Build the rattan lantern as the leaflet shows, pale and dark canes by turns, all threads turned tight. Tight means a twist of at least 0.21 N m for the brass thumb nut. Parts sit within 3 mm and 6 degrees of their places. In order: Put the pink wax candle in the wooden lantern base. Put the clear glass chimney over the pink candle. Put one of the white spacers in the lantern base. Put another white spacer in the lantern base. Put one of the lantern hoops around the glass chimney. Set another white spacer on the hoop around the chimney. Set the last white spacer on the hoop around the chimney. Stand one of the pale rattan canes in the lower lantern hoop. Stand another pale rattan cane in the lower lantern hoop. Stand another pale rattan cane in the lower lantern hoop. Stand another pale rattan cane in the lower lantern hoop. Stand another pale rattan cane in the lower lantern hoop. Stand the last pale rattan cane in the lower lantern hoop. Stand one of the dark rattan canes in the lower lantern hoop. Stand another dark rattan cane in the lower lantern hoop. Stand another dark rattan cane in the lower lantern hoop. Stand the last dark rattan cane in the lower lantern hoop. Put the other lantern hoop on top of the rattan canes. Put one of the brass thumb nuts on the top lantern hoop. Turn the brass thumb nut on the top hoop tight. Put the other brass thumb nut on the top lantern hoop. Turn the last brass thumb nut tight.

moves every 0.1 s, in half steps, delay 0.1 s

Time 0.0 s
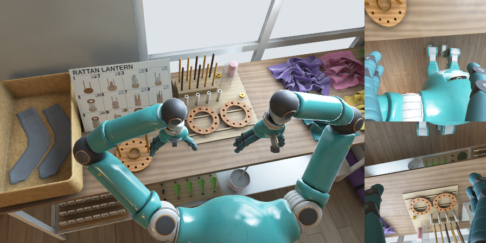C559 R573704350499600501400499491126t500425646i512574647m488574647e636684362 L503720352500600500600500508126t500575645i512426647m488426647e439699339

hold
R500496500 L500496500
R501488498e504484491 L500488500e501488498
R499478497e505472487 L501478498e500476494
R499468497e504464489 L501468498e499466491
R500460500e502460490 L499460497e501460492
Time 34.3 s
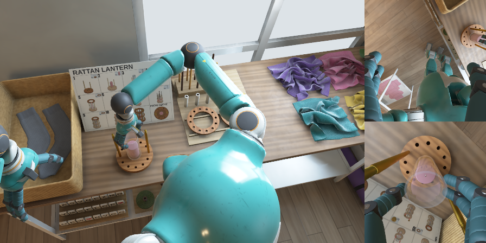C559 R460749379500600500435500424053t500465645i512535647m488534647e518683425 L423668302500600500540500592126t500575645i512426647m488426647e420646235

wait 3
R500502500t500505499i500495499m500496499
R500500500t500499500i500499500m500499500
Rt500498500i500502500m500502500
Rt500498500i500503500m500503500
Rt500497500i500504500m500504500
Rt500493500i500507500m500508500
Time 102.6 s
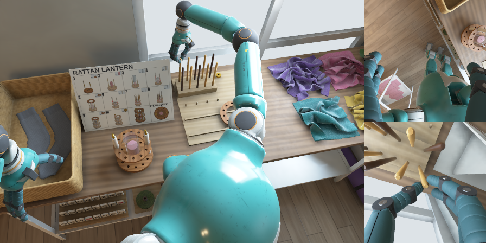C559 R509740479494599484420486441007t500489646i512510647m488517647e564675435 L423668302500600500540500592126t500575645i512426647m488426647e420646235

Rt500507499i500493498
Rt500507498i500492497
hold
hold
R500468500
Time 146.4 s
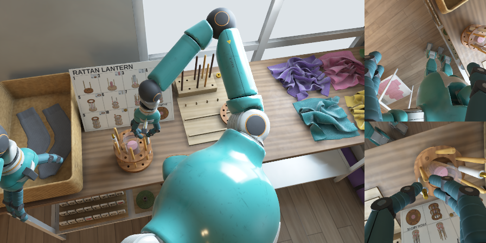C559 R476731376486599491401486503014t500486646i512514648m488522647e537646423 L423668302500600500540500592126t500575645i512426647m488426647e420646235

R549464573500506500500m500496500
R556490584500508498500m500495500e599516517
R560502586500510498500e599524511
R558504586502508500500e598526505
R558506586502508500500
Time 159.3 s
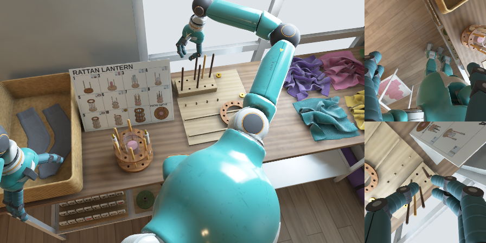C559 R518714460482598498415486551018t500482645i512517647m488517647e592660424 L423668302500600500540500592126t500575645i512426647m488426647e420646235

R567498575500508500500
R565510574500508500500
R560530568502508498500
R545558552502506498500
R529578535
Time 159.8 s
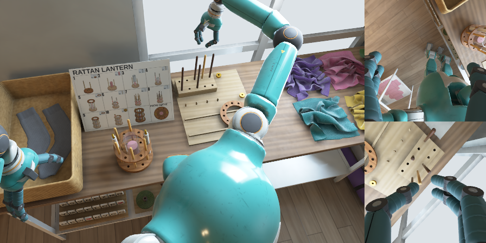C559 R536716480483598500419486557018t500482645i512517647m488517647e595662424 L423668302500600500540500592126t500575645i512426647m488426647e420646235

R514572517500502500500
R506554505
R500532500
R498516498
hold
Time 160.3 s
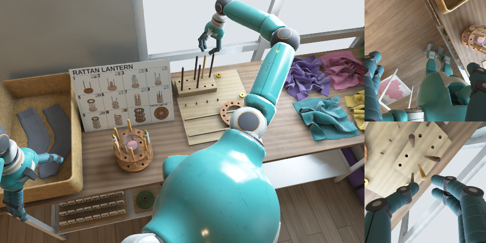C559 R540732485483599500420486558018t500482645i512517647m488517647e593665425 L423668302500600500540500592126t500575645i512426647m488426647e420646235

R500502500
hold
hold
R500516500
R502530500e494498501
R500534502
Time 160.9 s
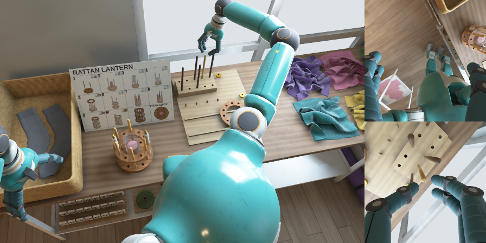C559 R540734484483599500420486558018t500482645i512517647m488517647e593665426 L423668302500600500540500592126t500575645i512426647m488426647e420646235

R498526502
R500518500
hold
hold
hold
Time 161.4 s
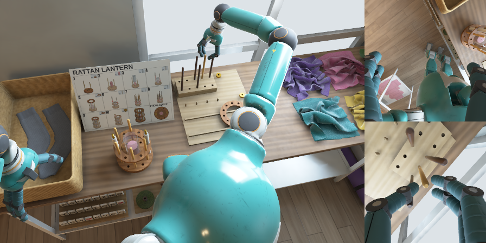C559 R540740485483599500420486558018t500482645i512517647m488517647e592665426 L423668302500600500540500592126t500575645i512426647m488426647e420646235

Rt500504501i500496501
hold
Rt500505501
Rt500507499i500495499
Rt500505499i500495499
hold
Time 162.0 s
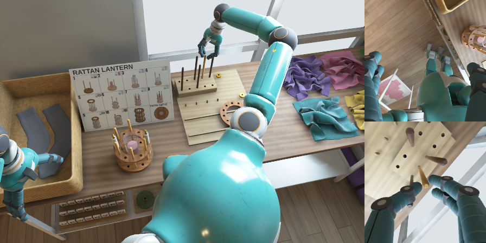C559 R540740485483599500420486558010t500488646i512512647m488517647e592665426 L423668302500600500540500592126t500575645i512426647m488426647e420646235

Rt500503499i500494499
Rt500504499
Rt500506498i500493498
Rt500507498i500492497
Rt500508497
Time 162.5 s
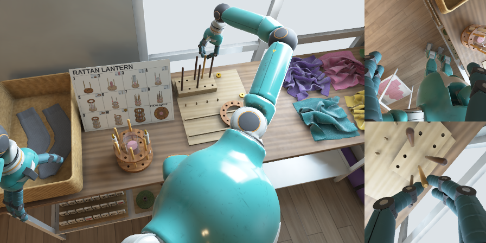C559 R540740485483599500420486558006t500490646i512510648m488517647e592665426 L423668302500600500540500592126t500575645i512426647m488426647e420646235

hold
R500496500
R500470500
R500440500
R500418500
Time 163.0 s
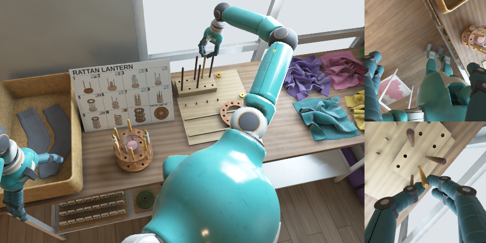C559 R540737485483599500420486558005t500491646i512510648m488517647e592665426 L423668302500600500540500592126t500575645i512426647m488426647e420646235

R500406498
R500400498
R500398500500498498500
R500400500
R496402498500498500500
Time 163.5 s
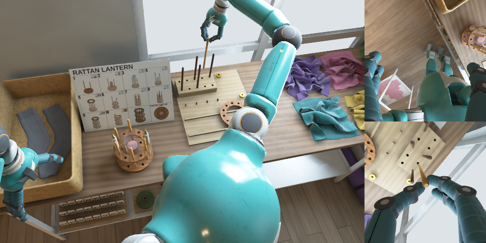C559 R540711484483599500420486558005t500491646i512510648m488517647e593661424 L423668302500600500540500592126t500575645i512426647m488426647e420646235

R489402487
R481412472
R465436448500498498500e497480492
R452462429
R445486420500498500500
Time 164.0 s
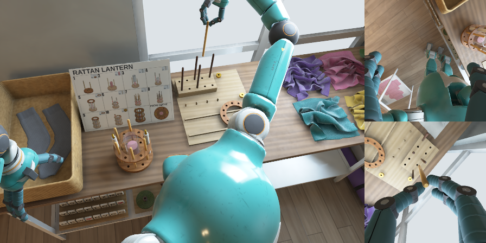C559 R536688478483599500419486557005t500491646i512510648m488517647e590656424 L423668302500600500540500592126t500575645i512426647m488426647e420646235

R445504420
R443510418
R442512416498498502500
R444512416
R444510416
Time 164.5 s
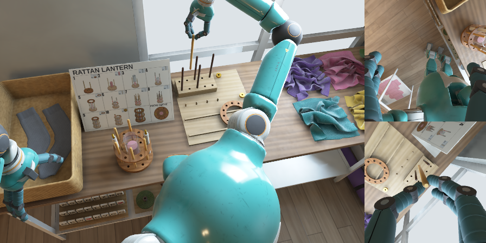C559 R520687456483599501418486556005t500491646i512510648m488517647e592656423 L423668302500600500540500592126t500575645i512426647m488426647e420645235

R443510418498498500500
R443510418e472482503
R443510418e468478503
R443508418
R444508416500498500500
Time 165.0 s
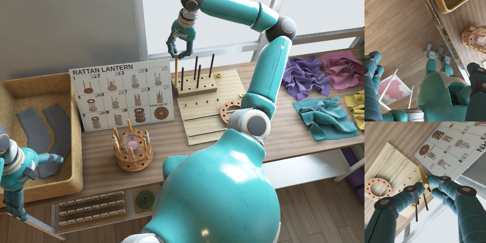C559 R504690433483599500418486555005t500491646i512510648m488517647e585652424 L423668302500600500540500592126t500575645i512426647m488426647e420646235

R444512416
R443512418
R443510418498498502500e440474498
R443508418
R444510416
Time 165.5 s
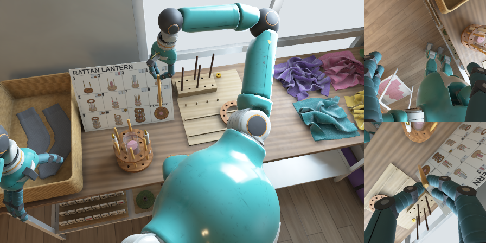C559 R488693410483599500417486554005t500491646i512510648m488517647e570646425 L423668302500600500540500592126t500575645i512426647m488426647e420646235

R445518420500498500500
R449524427
R467532451e451490491
R486538479
R497528494
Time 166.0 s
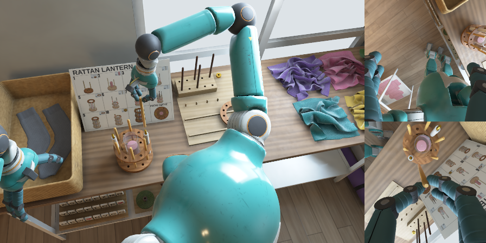C559 R474699390484599500416486553005t500491646i512510648m488517647e551641423 L423668302500600500540500592126t500575645i512426647m488426647e420645235

R498512500
R498506500
hold
hold
hold
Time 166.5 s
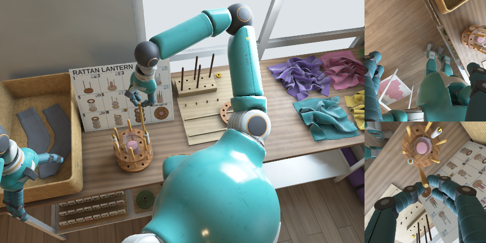C559 R474703389483599500416486553005t500491646i512510648m488517647e549642423 L423668302500600500540500592126t500575645i512426647m488426647e420646235

R500516500
R500530500498500500500
R500536500
R500536500498500502500
R500534498
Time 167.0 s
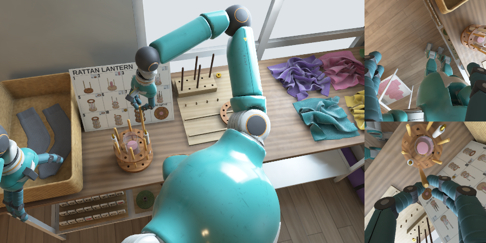C559 R473709389483599499416486553005t500491646i512510648m488517647e549644425 L423668302500600500540500592126t500575645i512426647m488426647e420646235

R500530500
R500532500
R500538500e492506501
R500548500
R498558500
